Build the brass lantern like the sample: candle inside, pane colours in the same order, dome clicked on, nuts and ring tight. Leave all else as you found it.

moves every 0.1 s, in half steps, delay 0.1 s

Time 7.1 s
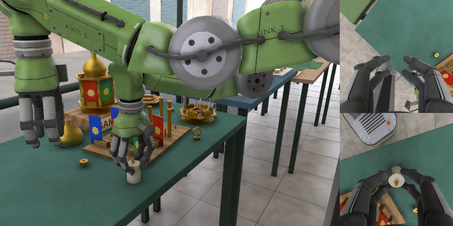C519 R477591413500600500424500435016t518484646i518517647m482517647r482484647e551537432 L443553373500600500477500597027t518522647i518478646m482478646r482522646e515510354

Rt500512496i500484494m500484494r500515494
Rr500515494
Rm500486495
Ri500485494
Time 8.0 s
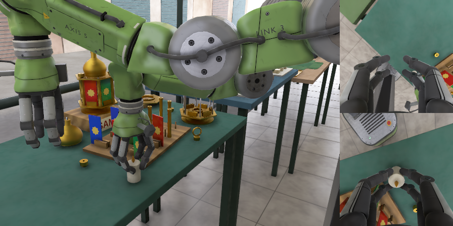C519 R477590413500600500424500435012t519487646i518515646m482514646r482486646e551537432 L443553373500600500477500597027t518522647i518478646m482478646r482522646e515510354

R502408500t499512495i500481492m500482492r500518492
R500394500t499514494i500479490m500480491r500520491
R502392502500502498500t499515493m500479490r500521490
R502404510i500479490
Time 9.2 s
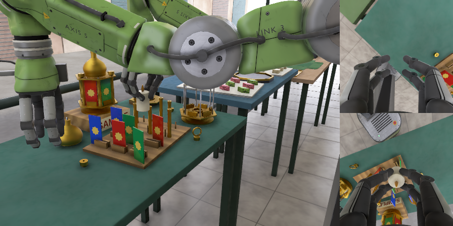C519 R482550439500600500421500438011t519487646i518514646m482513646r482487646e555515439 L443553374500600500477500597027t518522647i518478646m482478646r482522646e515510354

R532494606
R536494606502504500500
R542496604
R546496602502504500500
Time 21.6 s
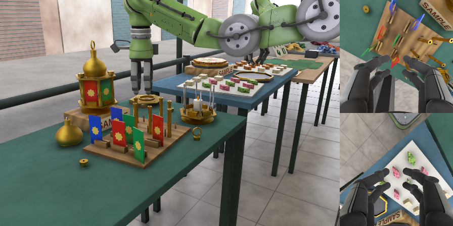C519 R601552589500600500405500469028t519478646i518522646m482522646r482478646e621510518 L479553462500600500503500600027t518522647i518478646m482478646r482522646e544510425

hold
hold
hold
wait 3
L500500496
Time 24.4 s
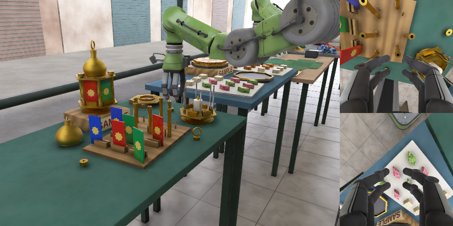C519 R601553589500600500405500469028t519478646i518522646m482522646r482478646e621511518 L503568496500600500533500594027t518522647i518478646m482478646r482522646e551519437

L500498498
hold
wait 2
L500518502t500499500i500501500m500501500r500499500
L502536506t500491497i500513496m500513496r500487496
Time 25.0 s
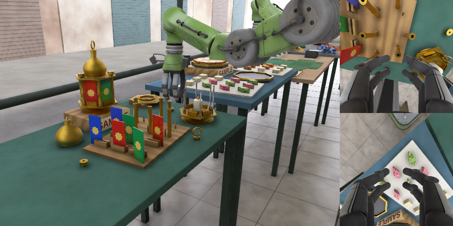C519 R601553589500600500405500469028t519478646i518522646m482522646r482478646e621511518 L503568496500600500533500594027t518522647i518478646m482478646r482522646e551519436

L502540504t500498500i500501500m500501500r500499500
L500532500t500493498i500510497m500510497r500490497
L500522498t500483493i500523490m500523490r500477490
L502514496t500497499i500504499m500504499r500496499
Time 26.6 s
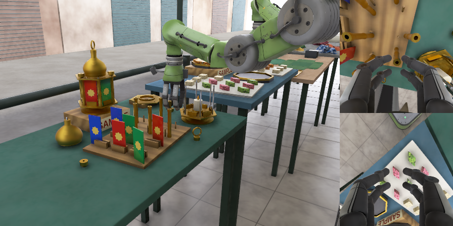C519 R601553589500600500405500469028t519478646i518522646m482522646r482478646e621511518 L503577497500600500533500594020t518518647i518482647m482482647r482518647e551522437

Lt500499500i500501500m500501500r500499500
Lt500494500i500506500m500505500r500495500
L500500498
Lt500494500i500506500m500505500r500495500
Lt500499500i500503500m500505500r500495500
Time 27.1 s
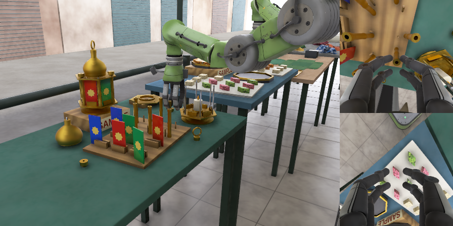C519 R601553589500600500405500469028t519478646i518522646m482522646r482478646e621511518 L503578497500600500533500594012t518514647i518485647m482485647r482515647e551522437

Li500501499m500505500r500495500
Lm500505500r500495500
Lm500505500r500495500
Lm500505500r500495500
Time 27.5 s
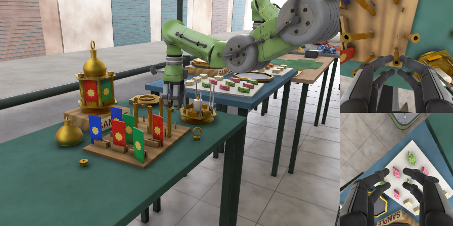C519 R601553589500600500405500469028t519478646i518522646m482522646r482478646e621511518 L503578498500600500533500594011t518514647i518486647m482491647r482509647e551522437

Lt500495498i500506498m500504498r500496498
Lt500492497i500511496m500508496r500492496
Lt500490496i500513495m500510494r500490494
Li500513495
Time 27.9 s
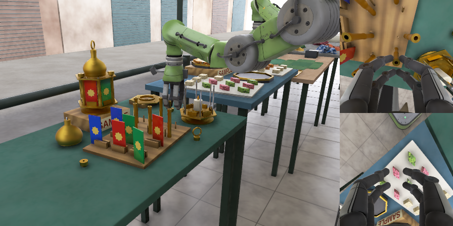C519 R601553589500600500405500469028t519478646i518522646m482522646r482478646e621511518 L503578498500600500533500594010t518512647i518486647m482494646r482506646e551522437

Li500513495
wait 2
L500480498t500489495i500517493m500513494r500487494
L500458498500502500500t500482491i500527486m500523487r500477487
L500436496500510500500t500476487i500534480m500530480r500470480
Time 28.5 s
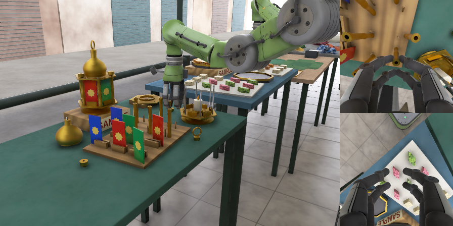C519 R601553589500600500405500469028t519478646i518522646m482522646r482478646e621511518 L503576498500600500533500594008t518512647i518487646m482494645r482506645e551522437

L500422494500518500500t500476487m500530480r500470480
L498412494500526500500i500534480m500530480r500470480
L498406494500534500500t500476487
L496402494500536498500
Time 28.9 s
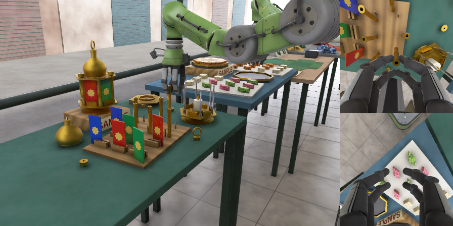C519 R601553589500600500405500469028t519478646i518522646m482522646r482478646e621511518 L503561497499600500544500590007t518511646i518488646m482495645r482505645e550515437

L500406494500536498500
L522420502500536500500
L546440512498536500500
L566466520498534500500
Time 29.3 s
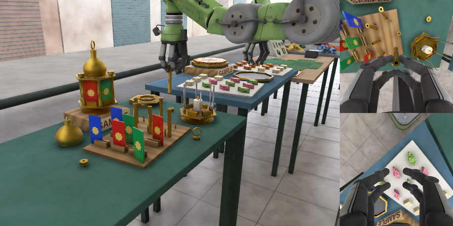C519 R601553589500600500405500469028t519478646i518522646m482522646r482478646e621511518 L504542497500600501566499575007t518511646i518488646m482495645r482505645e550503438

L576488524500532500500
L574498524500530500500
L566500522500528498500
L554504516500520498500
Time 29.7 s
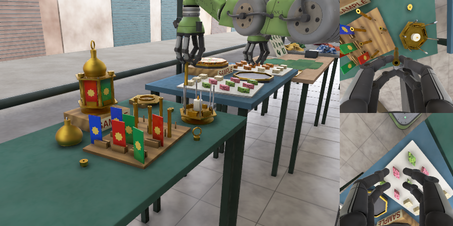C519 R601553589500600500405500469028t519478646i518522646m482522646r482478646e621511518 L519538502499600500582500557007t518511646i518488646m482495645r482505645e556499438

L542506512500514500500
L532508510
L524506506502502498500
L514504502
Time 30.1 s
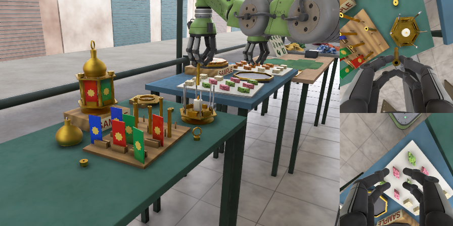C519 R601553589500600500405500469028t519478646i518522646m482522646r482478646e621511518 L529539506499600499588501547007t518511646i518488646m482495645r482505645e559500439

L508504498
L504500498
hold
hold
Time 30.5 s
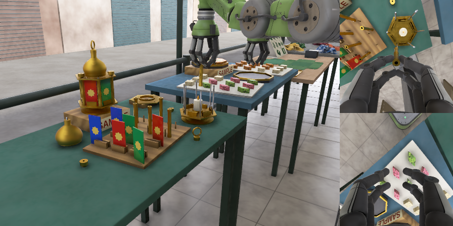C519 R601553589500600500405500469028t519478646i518522646m482522646r482478646e621511518 L531540507500600500588500547007t518511646i518488646m482495645r482505645e560501439

hold
hold
hold
hold
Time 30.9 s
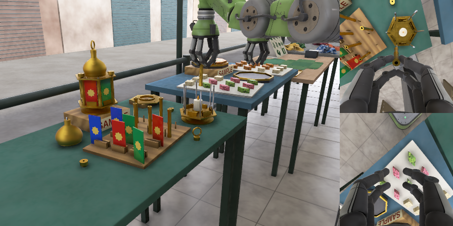C519 R601553589500600500405500469028t519478646i518522646m482522646r482478646e621511518 L531540507501600500588499547007t518511646i518488646m482495645r482505645e560501439

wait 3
L502500498
L504500502
L504502502
L502508500
L500510498
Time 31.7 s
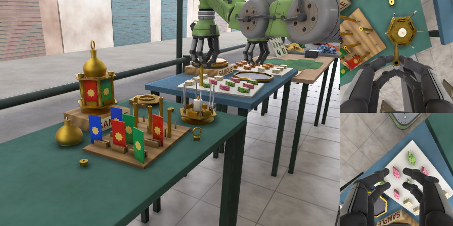C519 R601553589500600500405500469028t519478646i518522646m482522646r482478646e621511518 L531541507500600500588499547007t518511646i518488646m482495645r482505645e560501439

L500510496
L500510496
L500510496
L500510496
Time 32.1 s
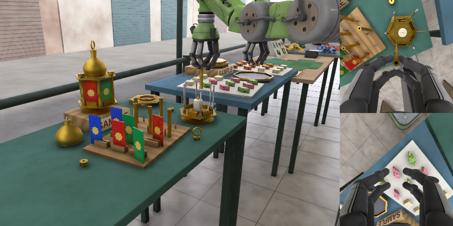C519 R601553589500600500405500469028t519478646i518522646m482522646r482478646e621511518 L531544507501600500588499547007t518511646i518488646m482495645r482505645e560503439

L502510496
L502508496
L500504498
L500500498
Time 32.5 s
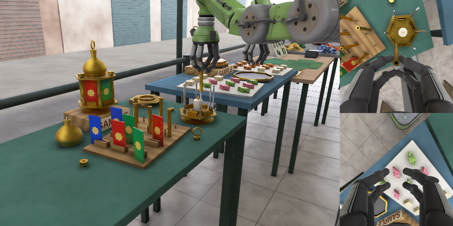C519 R601553589500600500405500469028t519478646i518522646m482522646r482478646e621511518 L531546507501600500588499547007t518511646i518488646m482495645r482505645e560505439

hold
hold
L500524496
L500550496
L500570496
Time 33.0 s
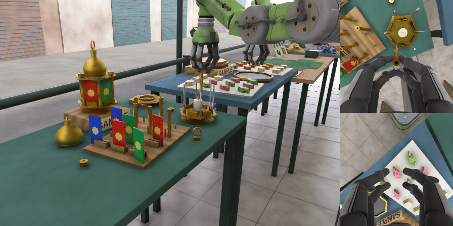C519 R601553589500600500405500469028t519478646i518522646m482522646r482478646e621511518 L531548507501600500588499547007t518511646i518488646m482495645r482505645e560506439

L500576498
L500574498
L500560498
L500546496
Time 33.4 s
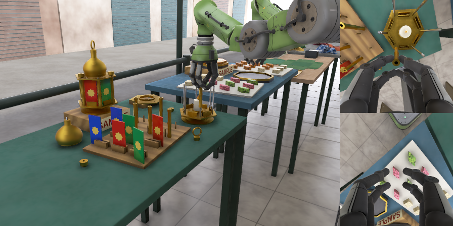C519 R601553589500600500405500469028t519478646i518522646m482522646r482478646e621511518 L531563507501600500588499547007t518511646i518488646m482495645r482505645e561515438

L500532496
L500516496
L500506498
hold
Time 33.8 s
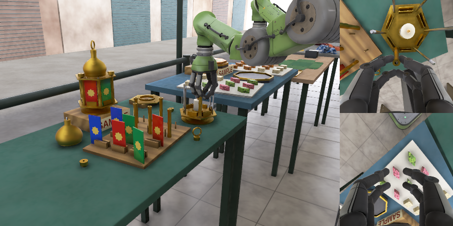C519 R601553589500600500405500469028t519478646i518522646m482522646r482478646e621511518 L531571507501600500588499547007t518511646i518488646m482495645r482505645e561518437

L500498496
Lt500482491i500527486m500524486r500477486
L500500496t500494497i500510496m500509496r500491496
Lt500501500i500499500m500499500r500501500
L500502498t500501500m500499500r500501500
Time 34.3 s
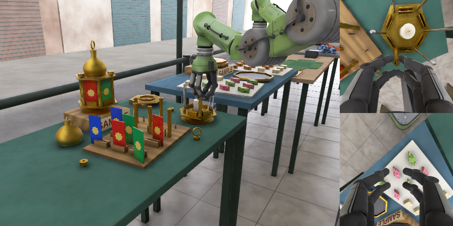C519 R601553589500600500405500469028t519478646i518522646m482522646r482478646e621511518 L531571507500600500588499547008t518512646i518488646m482495645r482505645e561518437

Lt500501500i500498500m500499500r500501500
Lt500501500i500498500m500498500r500502500
L500500496t500505500i500495500m500493500r500507500
Lt500510499i500491500m500487500r500513500
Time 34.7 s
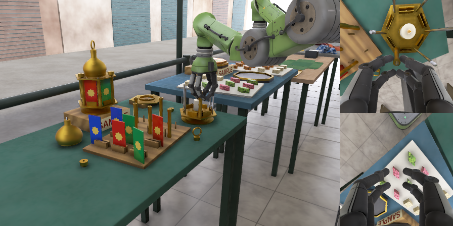C519 R601553589500600500405500469028t519478646i518522646m482522646r482478646e621511518 L531572508500600500588499547013t518514647i518485647m482492646r482508646e561519437

L502498496t500507500i500494500m500488501r500512501
L502496498m500491501r500509501
L500490498
L500472498
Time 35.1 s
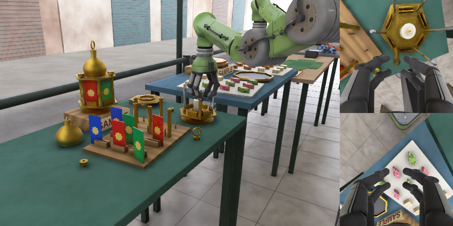C519 R601553589500600500405500469028t519478646i518522646m482522646r482478646e621511518 L531572507500600500588499547028t518522647i518478647m482480646r482520646e561519436

L500450498500498500500
L494430498500486500500
L484426498500474500500
L460446500500466500500
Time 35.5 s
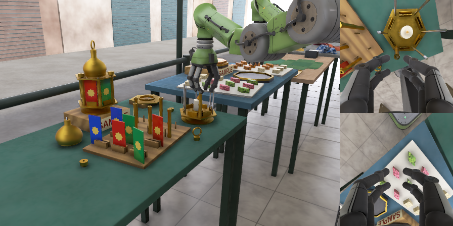C519 R601553589500600500405500469028t519478646i518522646m482522646r482478646e621511518 L531562507500600500586499551028t518522647i518478647m482479647r482521646e561515437

L434472500498462500500
L420490498498462500500
L416498498500462500500
L416502498500462502500
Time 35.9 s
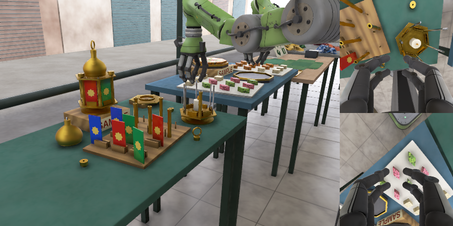C519 R601553589500600500405500469028t519478646i518522646m482522646r482478646e621511518 L518555508501600500570500572028t518522647i518478647m482479647r482521646e555510442

L418504498500462502500
L426512498500464502500
L436524498500466502500
L458538498502472502500
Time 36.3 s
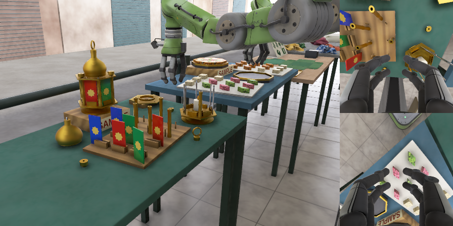C519 R601553589500600500405500469028t519478646i518522646m482522646r482478646e621511518 L501556508501600499547500588028t518522647i518478647m482479647r482521646e545509447

L480544498502480502500
L496540498502488502500
L500528498
L502518498
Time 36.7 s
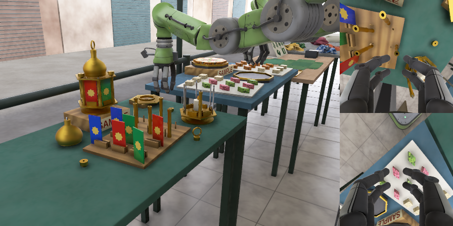C519 R601553589500600500405500469028t519478646i518522646m482522646r482478646e621511518 L495565508500600500533500595028t518522647i518478647m482479647r482521646e542513448

L502510498
hold
hold
hold
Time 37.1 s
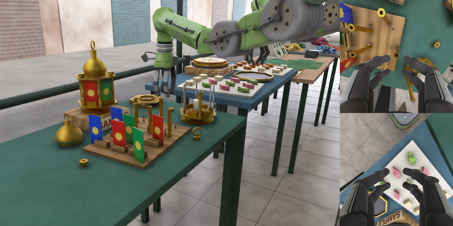C519 R601553589500600500405500469028t519478646i518522646m482522646r482478646e621511518 L495568508500600500532500595028t518522647i518478647m482479647r482521646e543514447

L502518498t500498500i500502500m500501500r500499500
L502538498t500492498i500511497m500510497r500490497
L502542496t500497500i500502500m500502500r500498500
L500532498500500500500t500493498i500509498m500509498r500492498
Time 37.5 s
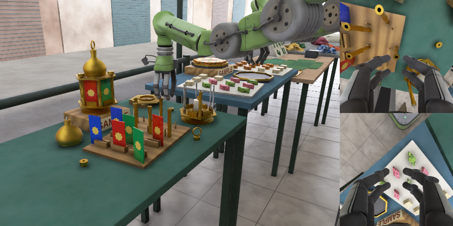C519 R601553589500600500405500469028t519478646i518522646m482522646r482478646e621511518 L495572508500600500532500595023t518520647i518481646m482481646r482520646e543516447

L500520498t500501500i500497501m500498501r500502501
L500512498t500501500m500498501r500502501
Lt500503501
hold
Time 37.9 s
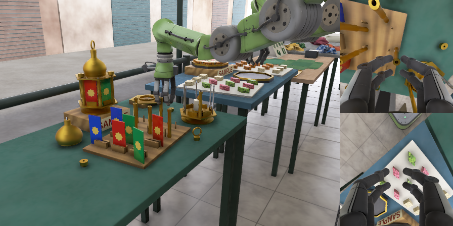C519 R601553589500600500405500469028t519478646i518522646m482522646r482478646e621511518 L495577508500600500533500595017t518517646i518484646m482484646r482516646e543517447

hold
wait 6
L502500496t500495500i500504500m500505500r500495500
hold
Li500504500m500505500
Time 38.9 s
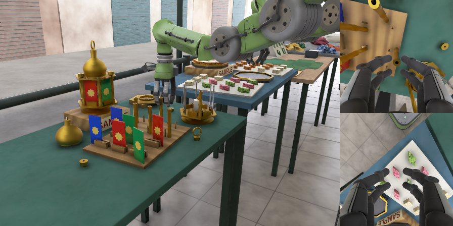C519 R601553589500600500405500469028t519478646i518522646m482522646r482478646e621511518 L495578508500600500532500595017t518516646i518483646m482484647r482516647e543518447

Lt500495500i500504500m500505500r500495500
Lt500495500i500504500m500505500r500495500
Lt500501500i500499500m500505500
Lm500505500r500495500
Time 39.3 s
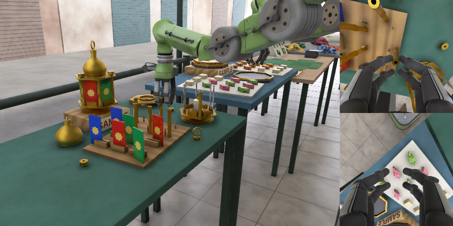C519 R601553589500600500405500469028t519478646i518522646m482522646r482478646e621511518 L495578508500600500533500595011t518512647i518485647m482490647r482511647e543518447

Li500500499m500505500r500495500
Lm500504500r500495500
Lt500496499i500504499m500503498r500497498
Lt500492498i500509497m500508496r500492496
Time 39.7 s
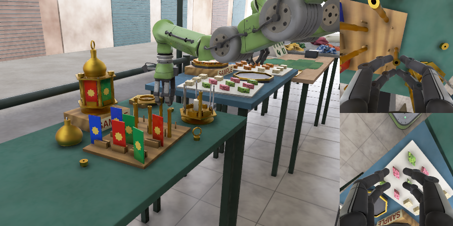C519 R601553589500600500405500469028t519478646i518522646m482522646r482478646e621511518 L495578508500600500532500595013t518514647i518485646m482493647r482507647e543518447

Lt500495500i500504501m500503500r500497500
Lt500498499i500503499m500505498r500495498
Lt500495498i500509497m500510496r500490496
Lt500493496i500512494m500513493r500487493
Li500511495r500488494
Lt500492496i500511495m500513494r500487494
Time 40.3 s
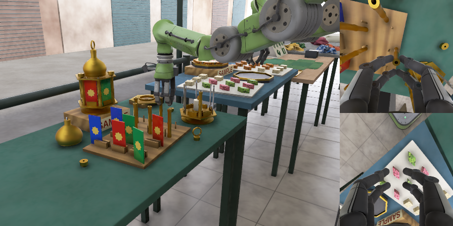C519 R601553589500600500405500469028t519478646i518522646m482522646r482478646e621511518 L495578508500600500532500595009t518512646i518487646m482495646r482506646e543518447

Lt500492497i500511496
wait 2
L502476498t500486494i500519491m500521489r500479489
L502454498t500478489i500530483m500532480r500469480
L500430498500502500500t500477487i500533480m500534477r500466477
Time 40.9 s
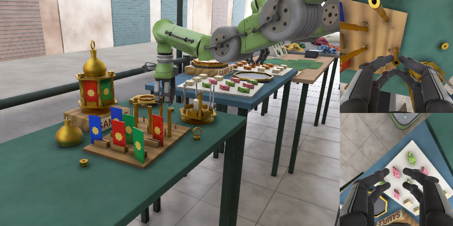C519 R601553589500600500405500469028t519478646i518522646m482522646r482478646e621511518 L495576508500600500532500595008t518512646i518487646m482495646r482505646e543517447

L500414496500504500500t500477487m500534477
L500400496500504500500
L502394496500506500500
L504392498500506500500
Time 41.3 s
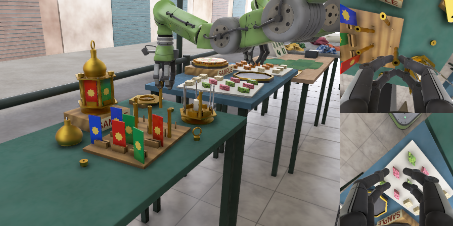C519 R601553589500600500405500469028t519478646i518522646m482522646r482478646e621511518 L495559508499600500534500594007t518510646i518487646m482496646r482505646e543511448

L514400500500506498500
L548428506498506498500
L582462512498506500500
L602488514498506500500
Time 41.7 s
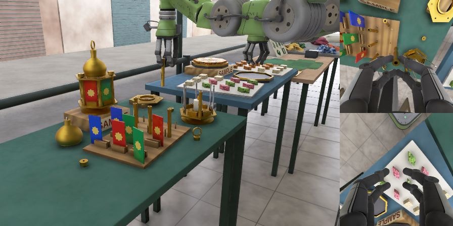C519 R601553589500600500405500469028t519478646i518522646m482522646r482478646e621511518 L500540509500600501538500592007t518510646i518487646m482496646r482505646e544500449

L606496516500506498500
L604498516500506498500
L600498516500506498500
L592500514500506500500
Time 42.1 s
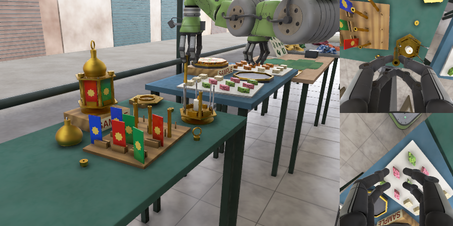C519 R601553589500600500405500469028t519478646i518522646m482522646r482478646e621511518 L521538513499600500543500591007t518510646i518487646m482496646r482505646e554501447

L582500512500506500500
L570504510
L558504508500502498500
L542506504
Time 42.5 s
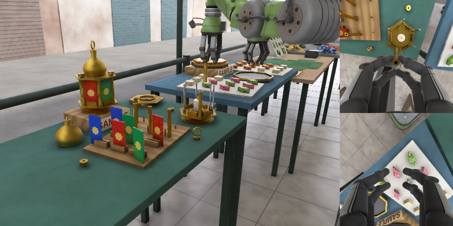C519 R601553589500600500405500469028t519478646i518522646m482522646r482478646e621511518 L539538516499600500546500589007t518510646i518487646m482496646r482505646e561502447

L528508502
L516506500
L510502498
hold
